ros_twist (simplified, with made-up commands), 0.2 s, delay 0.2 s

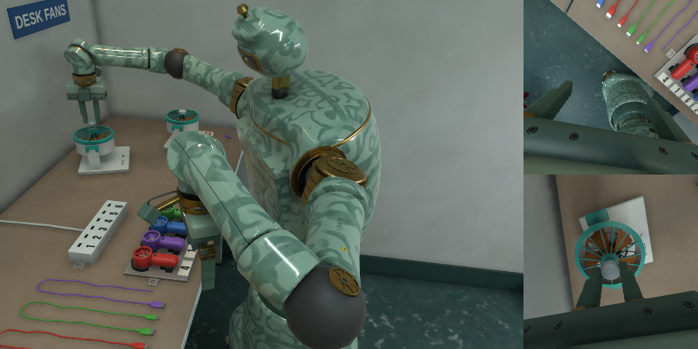R 553 -545 164, 0 0 -100, -98 18 0, 27. L 369 235 205, 0 0 -100, 0 -100 0, 110. Base. Camera 478 758 707, -33 -79 -51, -94 35 7

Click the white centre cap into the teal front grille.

right_twist: {linear: {x: 0.008, y: -0.001, z: -0.066}, angular: {x: 0.00, y: 0.00, z: 0.00}}
right_gripper: {position: 0.018}
left_twist: {linear: {x: 0.000, y: 0.000, z: 0.000}, angular: {x: 0.00, y: 0.00, z: 0.00}}
left_gripper: {position: 0.110}
cmd_vel: {linear: {x: 0.000, y: 0.000}, angular: {z: 0.00}}
